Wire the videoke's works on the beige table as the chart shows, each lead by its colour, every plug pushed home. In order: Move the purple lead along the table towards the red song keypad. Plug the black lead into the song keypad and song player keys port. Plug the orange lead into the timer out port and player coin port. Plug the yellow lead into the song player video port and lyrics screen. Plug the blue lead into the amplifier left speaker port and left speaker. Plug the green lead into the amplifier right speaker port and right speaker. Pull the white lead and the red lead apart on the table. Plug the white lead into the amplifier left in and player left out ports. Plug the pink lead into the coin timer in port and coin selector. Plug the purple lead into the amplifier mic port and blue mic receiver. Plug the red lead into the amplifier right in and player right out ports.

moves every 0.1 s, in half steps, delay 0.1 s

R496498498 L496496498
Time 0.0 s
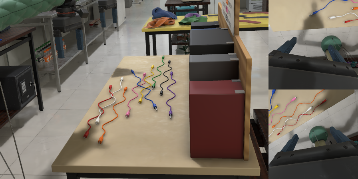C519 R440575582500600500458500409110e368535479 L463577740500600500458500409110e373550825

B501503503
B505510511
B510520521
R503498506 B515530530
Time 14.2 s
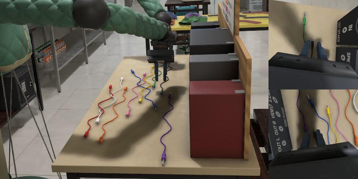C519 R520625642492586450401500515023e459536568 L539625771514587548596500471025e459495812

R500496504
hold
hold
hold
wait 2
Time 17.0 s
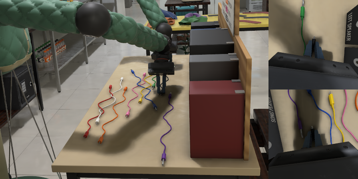C519 R520639643493587451401500515011e460543570 L539638770514587548596500472011e467491795

R494454503 L492454498500502500500e487518538
R487424511500494500500 L481426501500504500500e467512566
R481410519500490500500 L470410502501506498500e460494563
R470406532500484500500 L455406503501510498500
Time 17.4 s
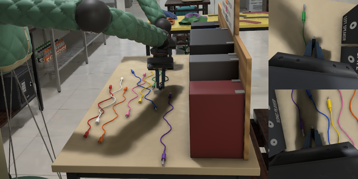C519 R518629644494587451401500512011e459536569 L537628770515587547595500470011e459490808

R461410540500480500500 L444408500502514501500
R455418546500478500500e508436527 L436416500502516501500
R455420551500476500500e510420537 L434420501502518501500
R452422556499474502500e509430539 L427422505500518500500
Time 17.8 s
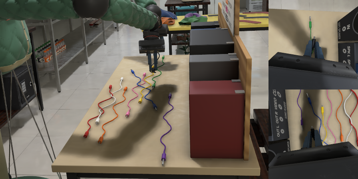C519 R512613652501587450400501500011e460527570 L528612770520586546592500462011e450481815

R449428559499472502500e507454533 L425428505499518502500
R446438560500472500500e506470531 L421438504501520503500
R442442562500470500500e506468535 L418442502502522501500
R438450567500468500500 L410450502502522501500
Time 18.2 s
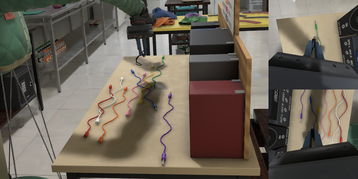C519 R502599664511587451402500480011e461513575 L513598772526587543586500449011e435473827

R436458570500466500500 L405458504500522500500
R437464573502464501500 L405462504500524500500
R439468569501466503500 L410468504500524500500
R451474553500474500500 L427474502502518501500
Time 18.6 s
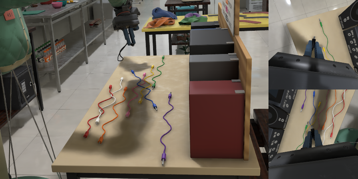C519 R488589681523587456411500454011e462505585 L492589773534586537575499434011e413473843

R466482534500482500500 L451482499502512501500
R483492516 L474490498
hold
R498498499 L499496497
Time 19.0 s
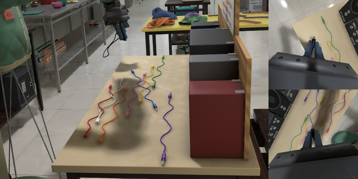C519 R482586687528587459417500444011e463504588 L483586773536586535569500428011e408473847

hold
R496496500
hold
L496496500
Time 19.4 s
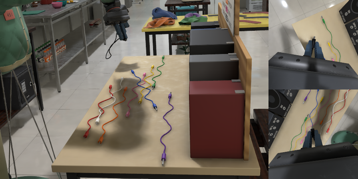C519 R482586688528587459417500444011e463504589 L483586773536586535570500428011e407473847

L496496500
R496498498
hold
hold
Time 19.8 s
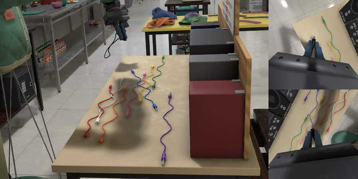C519 R482586688528587459417500444011e463504589 L483586774536586535570500428011e407474847

R498496499
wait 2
L496496503
L495494504
L495492509500498500500
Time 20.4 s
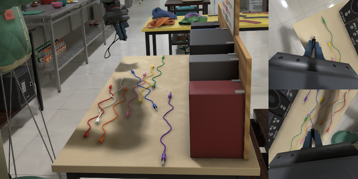C519 R482586688528587459417500444011e463504589 L483586774536586535570500428011e407474847

L494492511
L495492513500496500500
L494492515500496500500
L492490519500496500500
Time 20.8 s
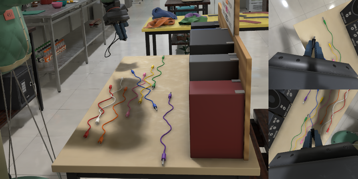C519 R482586688528587459417500444011e463504589 L482585776536587535571500429011e404475849

L491490522500496500500
L491490522500494500500
L490490524500494500500
L489490526502494501500
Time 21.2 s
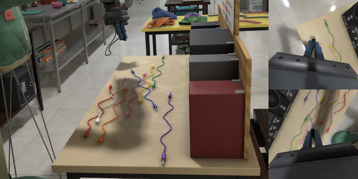C519 R482586688528587459417500444011e463504589 L481584781534587536573500432011e397478854

L490490528503494499500
L488492527501494498500
L485492528500494500500
L484492530500494500500
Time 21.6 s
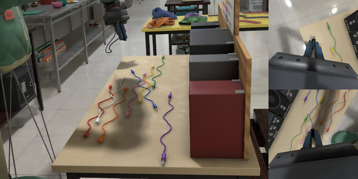C519 R482586688528587459417500444011e463504589 L479583787533587538576500435011e391481858

L484494530502492501500
L485496528502492501500e482524517
L483496527500494500500e479536518
L482500526500494500500e474540524
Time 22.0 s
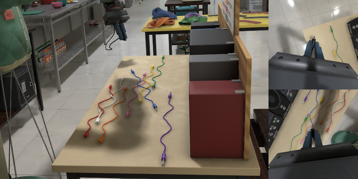C519 R482586688528587459417500444011e463504589 L477582793531587540579500438011e386484860

L481500524501494498500e477544522
L483504520501494498500e482554522
L483504516502494501500e484566526
L485506512502496501500e488574523
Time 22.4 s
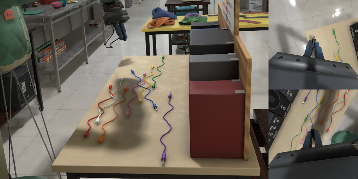C519 R482586688528587459417500444011e463504589 L474583798530587540581499442011e379492865

L485508508502496501500e491580522
L487508502e493582521
L489508499e497586519
L491508495e498582517
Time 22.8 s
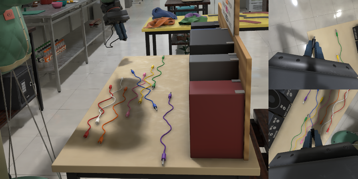C519 R482586688528587459417500444011e463504589 L472585800528587542583500444011e376504869

L492508494e503578511
L494508490e506576510
L496510486e509576509
L497508485500502500500e511574506
